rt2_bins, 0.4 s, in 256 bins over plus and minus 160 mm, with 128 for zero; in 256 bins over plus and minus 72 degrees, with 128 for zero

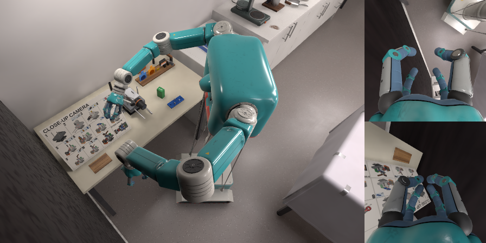R 602 63 1116, 33 67 -66, 74 25 62, 14, tips 0 -14 123, 13 0 123, 0 14 123, -14 0 123. L 440 373 1133, 0 0 -100, -29 -96 0, 53, tips 0 33 123, 33 0 123, 0 -33 123, -33 0 123. Base. Camera 289 725 2064, -4 -56 -83, -100 1 4

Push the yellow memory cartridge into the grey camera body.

0 117 93 120 125 129 132 226 128 128 128 128 128 128 128 128 128 128 128 128 128 128 128 128 128 128 148 128 128 128 128 128 128 128 128 128 128 128 128 128 128 128
